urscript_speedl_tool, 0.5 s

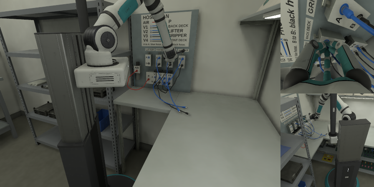R 248 205 1292, 21 30 93, -60 79 -13, 10, tips 0 -13 147, 12 -4 147, 7 11 146, -8 11 147, -12 -4 147. Base. Camera 530, -1 37 93, 100 2 0

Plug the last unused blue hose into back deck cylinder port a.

speedl(in_tool([-0.001, -0.004, 0.007, 0.00, 0.00, 0.00]), a=5)
rq_move(255)
set_thumb([0.000, 0.000, 0.000])
set_index([0.000, 0.000, 0.000])
set_middle([0.000, 0.000, 0.000])
set_ring([0.000, 0.000, 0.000])
set_little([0.000, 0.000, 0.000])
set_base([0.000, 0.000, 0.000])
